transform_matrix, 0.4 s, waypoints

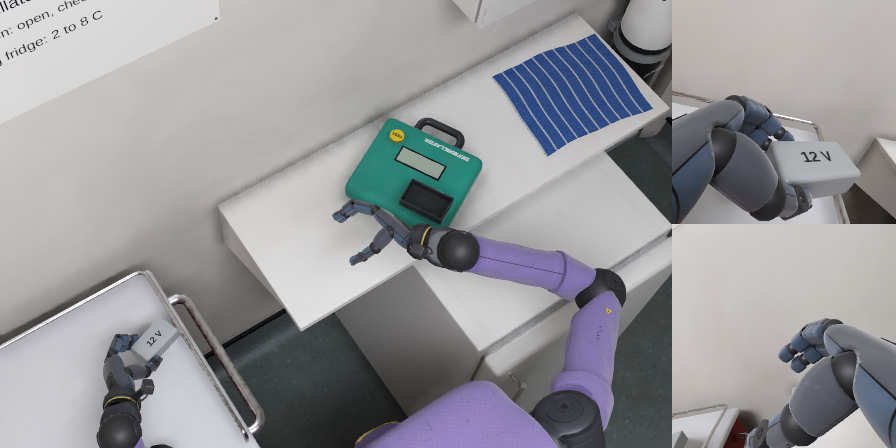R 553 -163 1167, 29 85 -44, 96 -26 13, 70, tips 17 -3 106, 26 83 106, 7 83 106. L 625 243 1006, 29 -76 -59, -94 -35 -1, 40, tips 16 -10 106, 26 -66 107, 7 -66 107. Camera -53 322 2676, 38 -28 -88, -55 -83 3
right matrix: 0.000 0.956 0.292 0.553 0.458 -0.259 0.850 -0.163 0.889 0.134 -0.438 1.167; gripper: 0.070; thumb: 0.017 -0.003 0.106; index: 0.026 0.083 0.106; middle: 0.007 0.083 0.106
left matrix: 0.193 -0.937 0.290 0.625 -0.552 -0.348 -0.757 0.243 0.811 -0.014 -0.585 1.006; gripper: 0.040; thumb: 0.016 -0.010 0.106; index: 0.026 -0.066 0.107; middle: 0.007 -0.066 0.107

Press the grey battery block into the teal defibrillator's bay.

right matrix: -0.106 0.989 0.101 0.580 0.550 -0.026 0.834 -0.137 0.828 0.144 -0.542 1.115; thumb: 0.017 -0.002 0.105
left matrix: 0.106 -0.979 0.171 0.614 -0.570 -0.201 -0.797 0.152 0.815 -0.013 -0.580 1.018; gripper: 0.025; thumb: 0.019 -0.039 0.100; index: 0.026 -0.046 0.100; middle: 0.007 -0.055 0.104
